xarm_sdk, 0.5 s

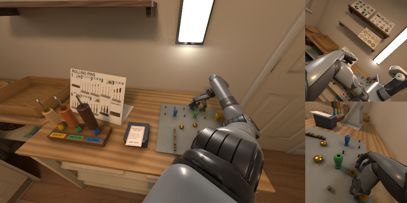R 232 -691 18, -16 31 -94, 95 31 -6, 19, tips 17 21 107, 26 71 109, 6 44 75, -13 40 67. L 169 295 547, -27 -93 -24, -96 28 -1, 96, tips 17 13 122, 29 -106 123, 6 -107 125, -18 -107 121. Base. Head -49 40. Camera 105 -65 568, 50 -58 -64, -76 -65 0
right.set_servo_cartesian([232.1, -690.7, 18.1, -176.5, -19.7, 106.8])
right.set_gripper_position(172)
right.move_thumb(17.0, 21.4, 107.5)
right.move_index(26.2, 71.0, 109.1)
right.move_middle(5.6, 43.5, 74.6)
right.move_ring(-13.1, 40.0, 66.7)
left.set_servo_cartesian([168.6, 294.6, 546.7, -178.3, -76.0, -107.8])
left.set_gripper_position(850)
left.move_thumb(16.9, 12.7, 121.9)
left.move_index(29.1, -106.0, 123.5)
left.move_middle(5.6, -106.9, 124.6)
left.move_ring(-18.0, -107.0, 121.0)
base.move(0.0, 0.0, 0.0)
head.move(-49.4, 39.9)

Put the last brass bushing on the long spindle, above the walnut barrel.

right.set_servo_cartesian([230.3, -684.9, 8.3, -176.6, -19.8, 106.8])
right.set_gripper_position(174)
right.move_thumb(17.3, 20.9, 107.5)
right.move_index(26.4, 71.5, 109.5)
right.move_middle(5.6, 43.6, 74.5)
right.move_ring(-13.3, 39.9, 66.1)
left.set_servo_cartesian([168.8, 294.7, 546.6, -178.4, -76.0, -107.8])
left.move_thumb(16.8, 12.6, 122.0)
base.move(0.0, -0.1, 0.0)
head.move(-49.5, 39.8)
